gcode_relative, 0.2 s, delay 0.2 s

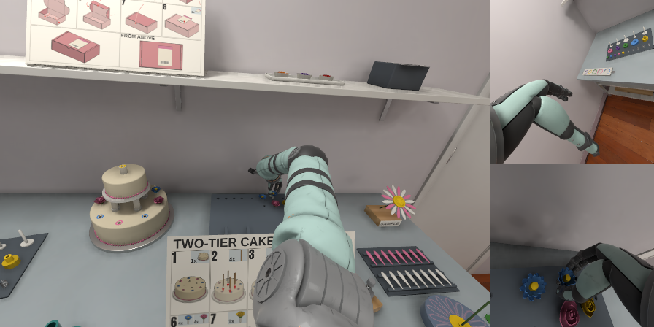R 227 -835 67, 0 0 -100, -29 -96 0, 30, tips 13 18 104, 19 61 105, 5 60 105. L 408 363 507, 0 0 -100, -100 0 0, 81, tips 13 10 103, 18 -89 104, 3 -90 105. Base. Head -66 27. Camera 76 -86 617, 32 -81 -48, -91 -41 8

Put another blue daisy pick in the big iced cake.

T1 G91 G1 X4.0 Y2.0 Z39.7 A-0.1 B0.0 C0.8 S26.3
